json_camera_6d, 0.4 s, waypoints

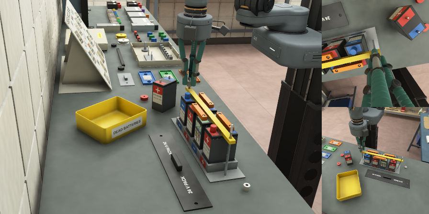R 88 -81 1118, -4 89 45, -71 -34 62, 14. Camera 561, 4 -89 -45
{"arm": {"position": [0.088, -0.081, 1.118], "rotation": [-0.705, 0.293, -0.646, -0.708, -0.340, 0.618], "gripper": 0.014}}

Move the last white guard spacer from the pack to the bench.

{"arm": {"position": [0.088, -0.115, 1.103], "rotation": [-0.705, 0.294, -0.646, -0.708, -0.340, 0.618], "gripper": 0.009}}
